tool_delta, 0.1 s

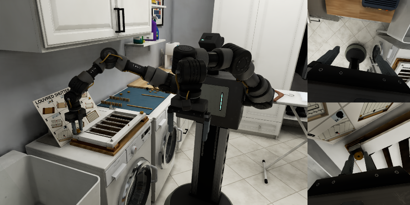R -444 606 1104, 0 100 0, 59 0 81, 30. L 113 357 632, 0 100 0, -88 0 48, 110. Base. Camera 692, 0 37 93, 100 0 0

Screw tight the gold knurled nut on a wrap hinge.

R501502500500500436500 L500500500 B500500500
